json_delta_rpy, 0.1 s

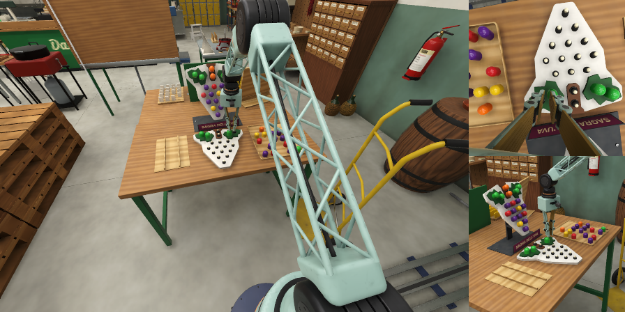R 999 -17 914, 0 0 -100, 31 95 0, 15. Camera 60 191 1591, 69 -17 -70, -23 -97 0

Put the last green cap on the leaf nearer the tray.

{"arm": {"position": {"x": -11.9, "y": -19.2, "z": 0.0}, "grip": 0.23}}
